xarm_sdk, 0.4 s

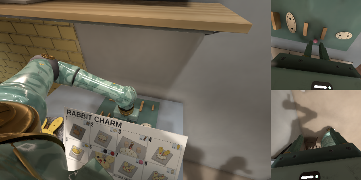R 334 -398 83, 21 1 -98, -83 -52 -18, 91. L 367 318 44, -1 0 -100, 43 -90 0, 23. Base. Head 40 41. Camera 116 54 605, 57 48 -66, 64 -77 0
right.set_servo_cartesian([334.2, -397.7, 82.7, -169.5, -5.8, -59.1])
right.set_gripper_position(700)
left.set_servo_cartesian([367.4, 318.3, 44.1, -179.8, 0.6, 25.7])
left.set_gripper_position(175)
base.move(0.0, 0.0, 0.0)
head.move(40.0, 41.3)

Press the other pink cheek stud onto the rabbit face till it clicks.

right.set_servo_cartesian([333.9, -397.6, 82.8, -169.5, -5.8, -59.1])
left.set_servo_cartesian([366.7, 321.0, 24.7, -180.3, 0.5, 25.7])
head.move(39.9, 41.3)
